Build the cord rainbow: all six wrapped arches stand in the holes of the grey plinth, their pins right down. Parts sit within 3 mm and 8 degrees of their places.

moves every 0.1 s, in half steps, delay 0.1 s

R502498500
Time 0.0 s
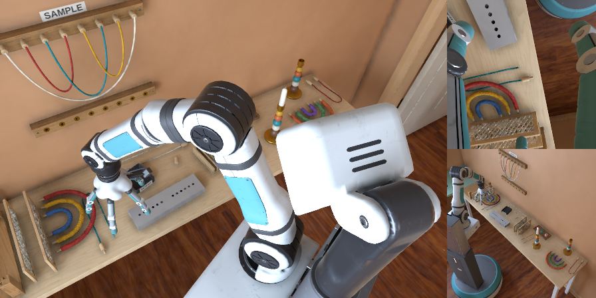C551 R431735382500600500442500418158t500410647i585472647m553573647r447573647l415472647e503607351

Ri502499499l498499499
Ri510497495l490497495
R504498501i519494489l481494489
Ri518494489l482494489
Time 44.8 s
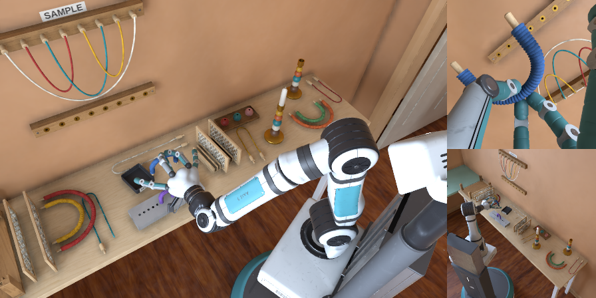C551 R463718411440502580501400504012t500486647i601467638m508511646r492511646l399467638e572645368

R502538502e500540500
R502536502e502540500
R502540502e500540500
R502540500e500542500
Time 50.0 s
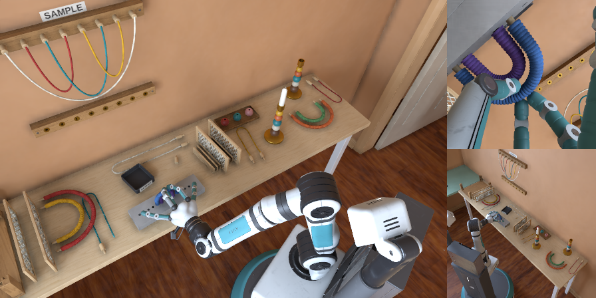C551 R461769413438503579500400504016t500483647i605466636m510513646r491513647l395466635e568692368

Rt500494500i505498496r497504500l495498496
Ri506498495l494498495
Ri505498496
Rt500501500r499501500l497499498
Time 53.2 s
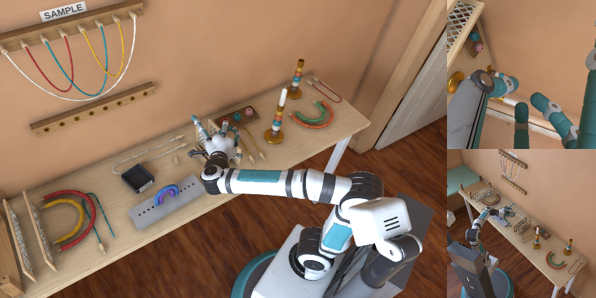C551 R514727460518524595570429505023t500481646i611464631m512515646r488516646l387463629e596690367

R567454559489528524500
R569456561489526524500
R575458560489526526500
R581460557489526526500
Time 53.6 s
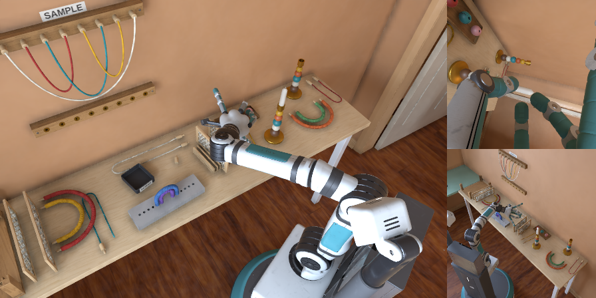C551 R529718473531537588582443495023t500481646i611464630m512515646r488516646l387463629e596690365

R586466555489526526500
R590472552491526525500
R592480550491526525500
R595486547489524526500
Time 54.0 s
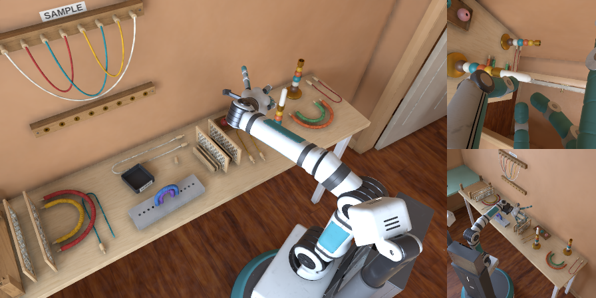C551 R546713484538549578589457483023t500481646i611464630m512515646r488516646l387463629e594690364

R597494545490524528500
R597500543490524528500
R595508541492524527500
R591514542492524527500
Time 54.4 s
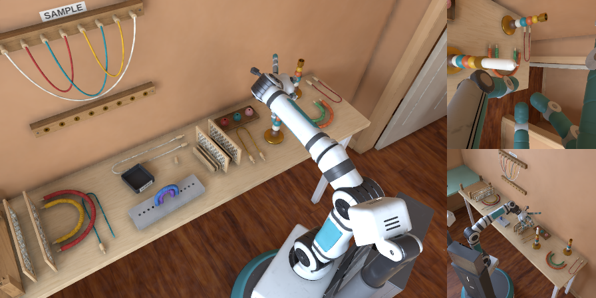C551 R569713495540565565592476468023t500481646i611464630m512515646r488516646l387463629e591690365

R587522542489524526500
R585530543489524526500
R579538544490524528500
R575544546490524528500
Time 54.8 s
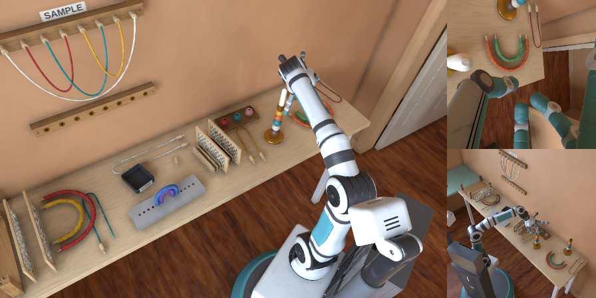C551 R585719503536576553588490454023t500481646i611464630m512515646r488516646l387463629e587690374

R569554549489522526500
R566562551487522526500
R560570552485522526500
R556576551483522527500
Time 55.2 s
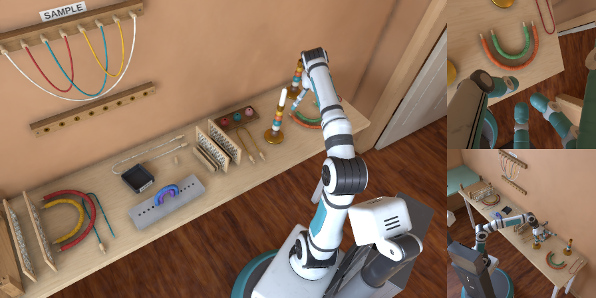C551 R600731514527588540580502440023t500481646i611464630m512515646r489516646l387463629e588692391

R551580549485520524500
R549586546485518524500
R546590540485518524500
R541592537485518524500
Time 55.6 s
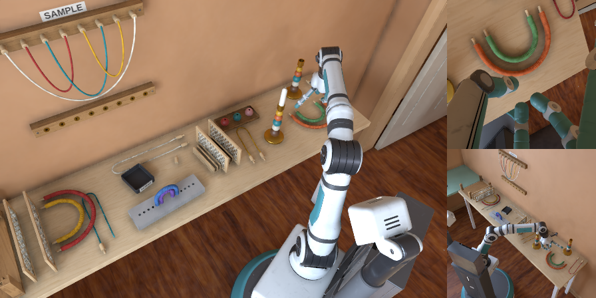C551 R612753525513597523567509427023t500481646i611464630m512515646r488516646l387463629e593699410

R537592533485516522500
R532594528485514520500
R523582521488510516500
R516566512492508513500
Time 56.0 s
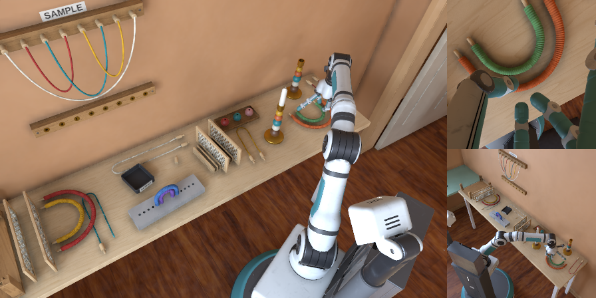C551 R618771531500599511558509419023t500481646i611464630m512515646r489516646l387463629e599710425

R509546505495504509500
R506528501499502504500
R502512500
hold
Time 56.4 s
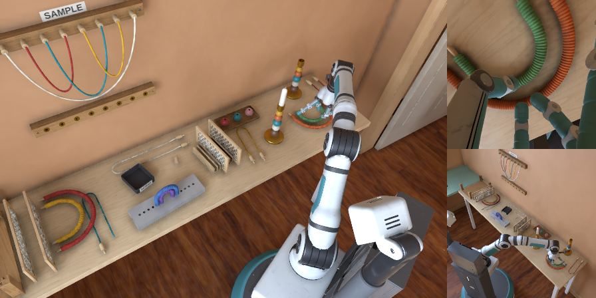C551 R620781533495600508555509417023t500481646i611464630m512515646r489516646l387463629e601713428

hold
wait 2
R498498498
R497498496
hold
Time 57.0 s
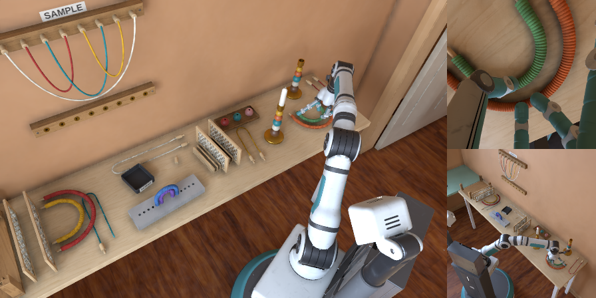C551 R619781533495600508555510417023t500481646i611464630m512515646r488516646l387463629e601713428

hold
hold
R501514496498500500500
R501528494498498500500
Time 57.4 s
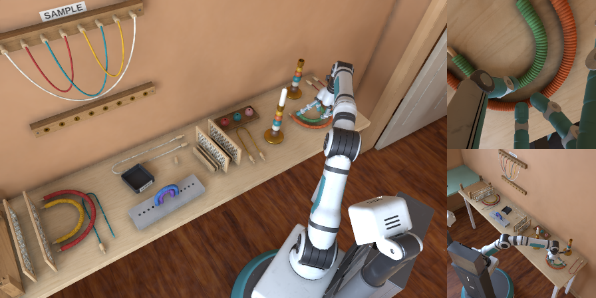C551 R619782532495600508555509417023t500481646i611464630m512515646r488516646l387463629e601713428

R501534496
R502532498
R500528498
R500520498
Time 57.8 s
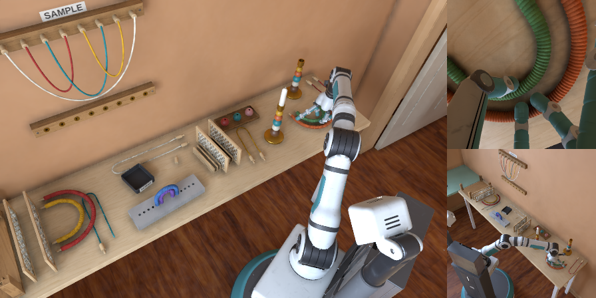C551 R620790532495600507556509418023t500481646i611464630m512515646r489516646l387463629e601713429

R500514498
R500510498
R500508498m499500501
Rt500501500i501500499r500500501
